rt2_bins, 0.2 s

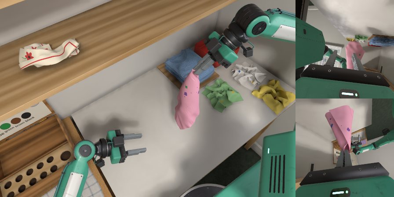R 465 -87 423, 19 66 -73, -96 29 2, 3. L 438 177 208, -25 -89 -37, 96 -27 0, 50. Base. Camera 134 279 938, 52 -26 -81, -53 -84 -7

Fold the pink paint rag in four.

0 131 125 126 125 127 102 255 128 128 128 128 128 128 140 128 128 128
